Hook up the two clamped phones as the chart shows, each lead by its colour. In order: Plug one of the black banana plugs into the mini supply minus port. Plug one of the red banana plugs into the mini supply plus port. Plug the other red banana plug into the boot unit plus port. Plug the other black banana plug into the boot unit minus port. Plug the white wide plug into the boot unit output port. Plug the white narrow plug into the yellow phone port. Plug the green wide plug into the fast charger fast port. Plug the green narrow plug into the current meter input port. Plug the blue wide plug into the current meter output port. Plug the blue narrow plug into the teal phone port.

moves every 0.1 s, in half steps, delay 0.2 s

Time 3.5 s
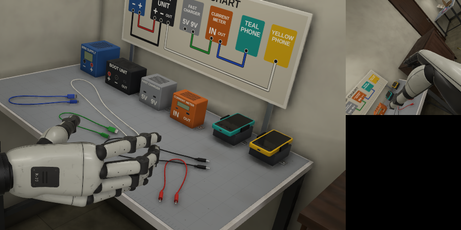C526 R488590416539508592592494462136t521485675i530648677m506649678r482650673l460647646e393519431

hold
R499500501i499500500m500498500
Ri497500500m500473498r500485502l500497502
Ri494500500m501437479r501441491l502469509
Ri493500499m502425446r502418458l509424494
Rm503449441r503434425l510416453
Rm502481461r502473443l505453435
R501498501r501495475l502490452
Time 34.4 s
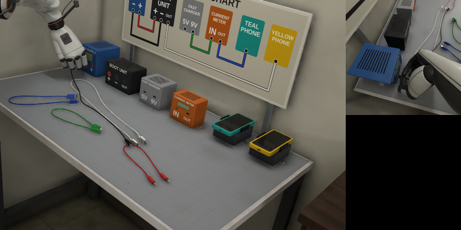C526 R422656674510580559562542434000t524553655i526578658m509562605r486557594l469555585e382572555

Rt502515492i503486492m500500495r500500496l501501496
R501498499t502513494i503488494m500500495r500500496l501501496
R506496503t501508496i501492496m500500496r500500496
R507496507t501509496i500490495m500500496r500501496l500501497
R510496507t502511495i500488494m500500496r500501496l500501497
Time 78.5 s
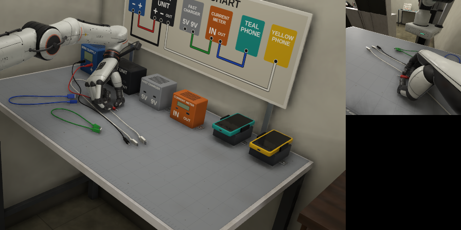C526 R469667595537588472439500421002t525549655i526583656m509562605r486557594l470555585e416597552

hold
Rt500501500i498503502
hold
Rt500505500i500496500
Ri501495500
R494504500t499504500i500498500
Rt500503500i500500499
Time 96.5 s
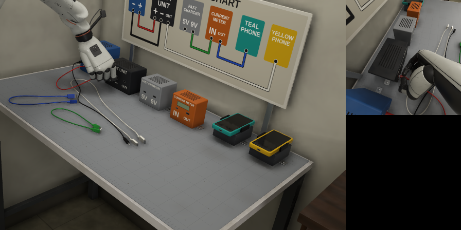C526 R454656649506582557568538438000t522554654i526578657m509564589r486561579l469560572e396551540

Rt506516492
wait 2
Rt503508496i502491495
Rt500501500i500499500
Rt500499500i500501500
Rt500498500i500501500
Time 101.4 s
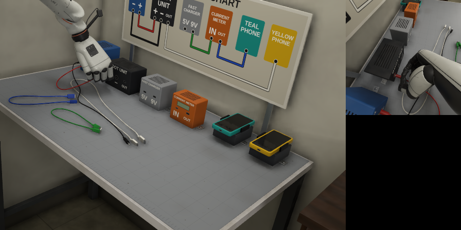C526 R451655645506582557569538438000t524556654i527573656m509562595r486558585l469557576e394547537

R506500508t501504499i500498500m500500502r500500502l501500502
R504502507m500500503
R501502504r500500502l501499502
Rm499500502
Rm499500502r500500501
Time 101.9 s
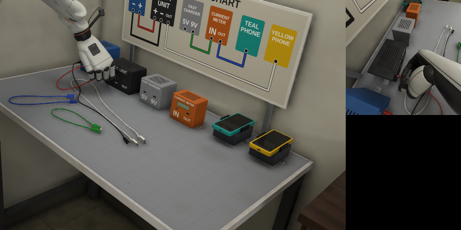C526 R453654647506582557569538438000t524556654i527573655m510562598r486558587l470557579e395548538

Rl500500501
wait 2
R500500500t501503499i500499500m500500501r500500501
Rt500498499i499505500m500500503r500499502l501500502
Rt500493500i498511501r500500503l500500502
R497500497t500492501i498512501m500500503r500500503l500500503
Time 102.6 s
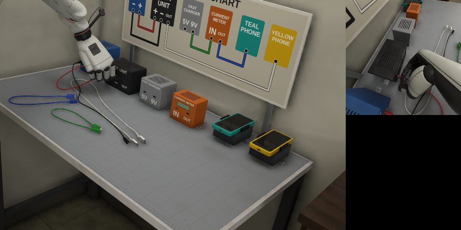C526 R453654647506582557569538438000t524556654i527574655m509561600r486558590l470556581e395548538

R496500493i498511502m500500503r500500503
R490500490t500498500i499505501m500500503
R489500489i500501500l501499501
R490502487i500499500
R493504490
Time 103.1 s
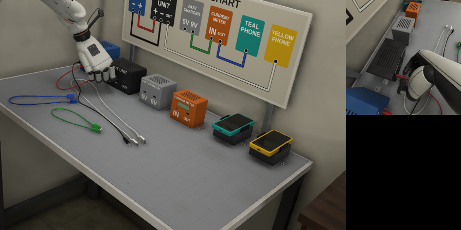C526 R451655646506582557569538439005t524548655i525587657m509561605r486558593l470556584e394547537

R493504493i500499500
R494504494
hold
R500500497
hold
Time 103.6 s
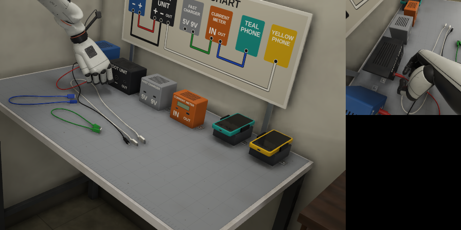C526 R450657645506582557569538439004t524548655i525586657m509561605r486558594l470555585e394547537

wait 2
Rt501505500i501495500
R499496499
Rt500504500i500495500
Rt500503500i500495500
R497498497t500503500i501495500
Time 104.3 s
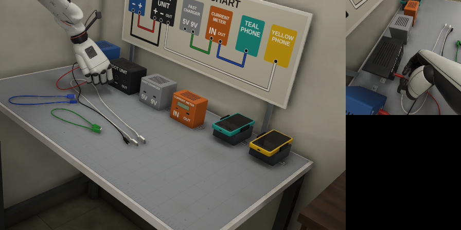C526 R450657645506582557569538438000t525552655i526582657m509561605r486558594l470555585e394547537

Rt500503500i501495500
Rt500499500i500499500
Rt500504498i500495497m500501499r500500499l500500499
Rm500501497r499500497l500501498
Rm500500496l500501497
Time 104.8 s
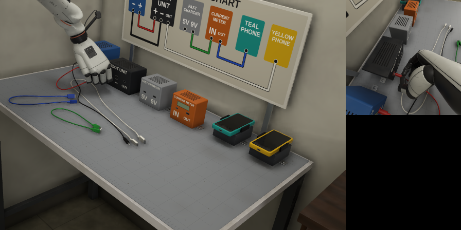C526 R450657645506582557569538438000t525554655i526578658m509561605r486558594l470555585e394547537

Rt500505498i501495498m500500497r500500497l500501497
Ri501494497m500500497r500501497
R501498499t500506497m500500497l501500498
R503498500i501493497r500501498l501500498
R503496503
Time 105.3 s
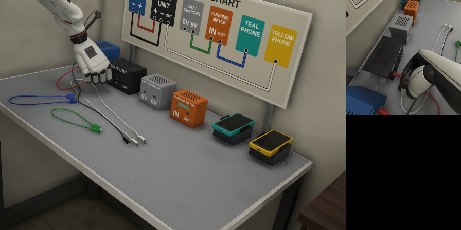C526 R450657645506582557569538438000t524555655i526577657m509562600r486558589l469557581e394547537

R504496504t501508496i501492496m500500498r500500498
R504496507
R506496508t502509496i502491495r500501498l500501499
R506494508
R506494508t502510495i502490494m500500498l500501498
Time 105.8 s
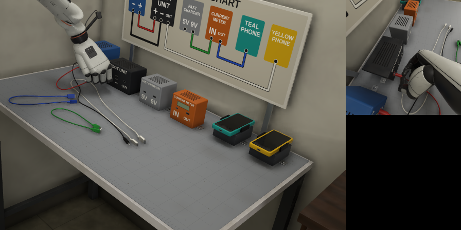C526 R450657645506582557569538438000t523555654i526577657m510562597r486558586l470557579e394548538

hold
Rt502511495i502489494r499500498
hold
R506494508t503512494i503487493m500501498l501500499
R508492511
R510492513t503513494r500501498l501500499
R513490516t502514493i501485492m500500499
